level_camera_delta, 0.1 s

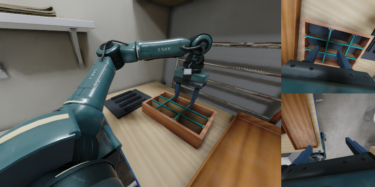R 459 38 -122, 0 100 0, 67 0 -74, 110. L 190 218 348, 1 100 0, -67 0 74, 60. Base. Head 48 29. Camera 362, 0 48 87, 100 0 0

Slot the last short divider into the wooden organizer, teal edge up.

R500500500 L477486482500500500500 B500500500
